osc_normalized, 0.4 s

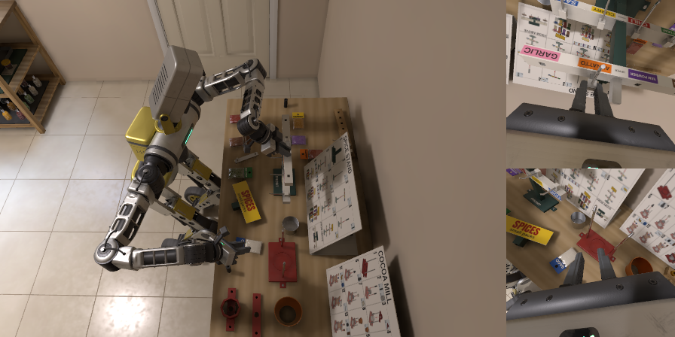R 445 -353 217, 55 52 -66, 83 -44 34, 26. L 508 20 304, 65 17 -74, -26 97 0, 15. Base. Camera 641 -757 1402, -18 51 -84, 96 28 -4

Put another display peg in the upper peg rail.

[0.000, 0.000, 0.000, 0.000, 0.000, 0.000, 0.53, 0.008, 0.002, -0.061, 0.000, 0.000, 0.000, 1.00, 0.000, 0.000, 0.000]
